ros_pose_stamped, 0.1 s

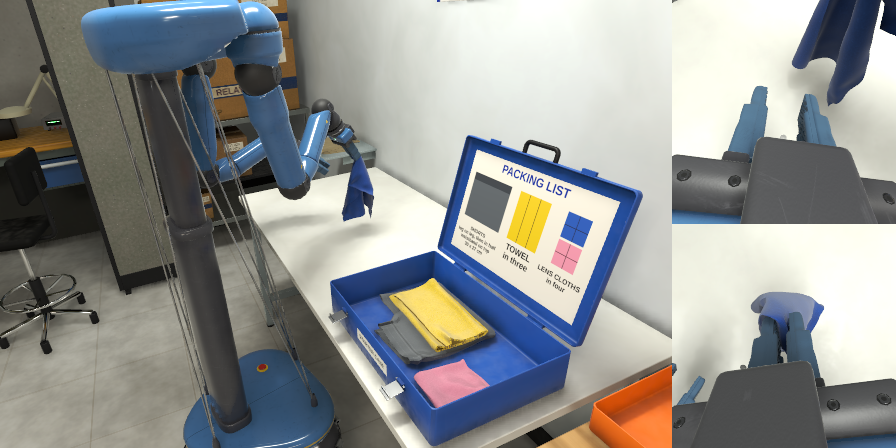R 528 3 335, 55 -3 -84, -2 -100 2, 11. L 490 157 257, 66 -39 -64, -66 -72 -23, 30. Base. Camera -447 -1327 850, 49 76 -43, 82 -57 -7
right_pose: {position: {x: 0.5279, y: 0.0034, z: 0.3353}, orientation: {x: 0.959, y: -0.007, z: 0.284, w: 0.013}}
right_gripper: {position: 0.0107}
left_pose: {position: {x: 0.4899, y: 0.1566, z: 0.2570}, orientation: {x: 0.827, y: -0.372, z: 0.419, w: 0.050}}
left_gripper: {position: 0.0304}
base: {forward: 0.0000, left: 0.0000, turn_left: 0.000}

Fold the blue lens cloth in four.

right_pose: {position: {x: 0.5282, y: 0.0083, z: 0.3369}, orientation: {x: 0.958, y: -0.028, z: 0.284, w: 0.005}}
right_gripper: {position: 0.0061}
left_pose: {position: {x: 0.4653, y: 0.1365, z: 0.2496}, orientation: {x: 0.842, y: -0.311, z: 0.434, w: 0.071}}
base: {forward: 0.0000, left: 0.0001, turn_left: 0.000}
